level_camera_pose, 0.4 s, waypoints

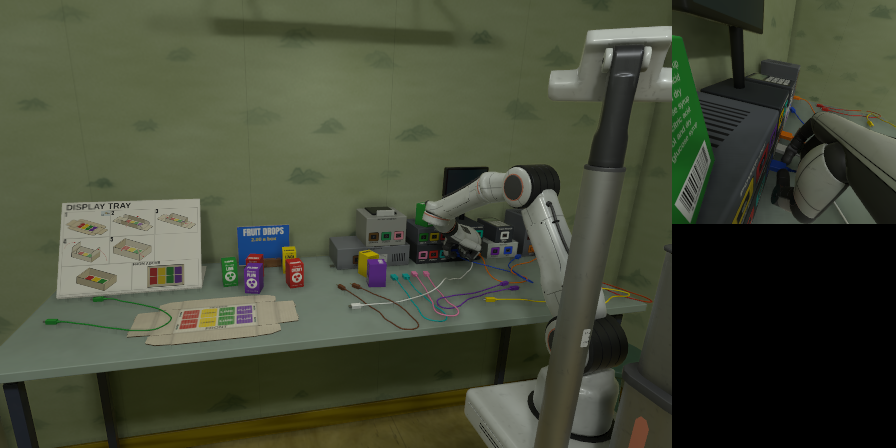R 472 543 1462, 1 89 45, 99 -8 14, 1, tips 24 50 153, 26 81 157, 9 64 88, -14 62 79, -32 60 72. Base. Camera 1391, 0 27 96, 100 -1 0
R618636615501589545599492514001t500500500i500500500m500500500r500500500l500500500 B500500500

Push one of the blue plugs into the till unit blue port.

R617636617502590544599491513000t503523488i505477485l500500499
